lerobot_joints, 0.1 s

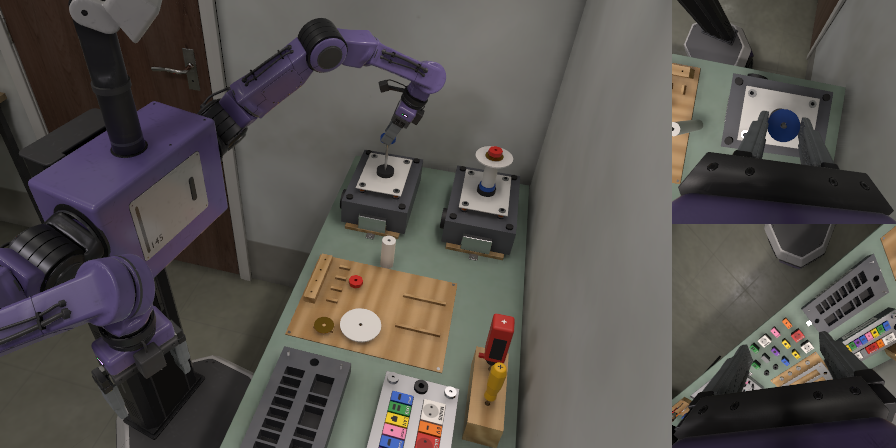R joints 159 79 48 123 64 134 -170, 369 -329 373, 0 0 -100, 29 96 0, 94. L joints 138 30 -45 72 23 -93 -12, 327 646 242, -41 -8 -91, -20 98 0, 43. Torso joints 780. Base. Camera 814 -606 1092, -35 66 -66, 88 47 1
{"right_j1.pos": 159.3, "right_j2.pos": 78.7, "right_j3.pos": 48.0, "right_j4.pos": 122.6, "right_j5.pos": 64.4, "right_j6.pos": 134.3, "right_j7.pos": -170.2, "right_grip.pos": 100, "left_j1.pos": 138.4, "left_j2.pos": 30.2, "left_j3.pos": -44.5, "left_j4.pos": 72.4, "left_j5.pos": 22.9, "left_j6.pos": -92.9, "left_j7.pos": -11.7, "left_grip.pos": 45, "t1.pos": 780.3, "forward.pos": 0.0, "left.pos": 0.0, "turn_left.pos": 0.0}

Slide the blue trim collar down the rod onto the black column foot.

{"right_j1.pos": 159.3, "right_j2.pos": 78.7, "right_j3.pos": 48.0, "right_j4.pos": 122.7, "right_j5.pos": 64.4, "right_j6.pos": 134.3, "right_j7.pos": -170.2, "right_grip.pos": 100, "left_j1.pos": 137.8, "left_j2.pos": 30.5, "left_j3.pos": -44.2, "left_j4.pos": 72.4, "left_j5.pos": 22.7, "left_j6.pos": -92.0, "left_j7.pos": -12.0, "left_grip.pos": 35, "t1.pos": 780.3, "forward.pos": -0.1, "left.pos": 0.0, "turn_left.pos": 0.0}
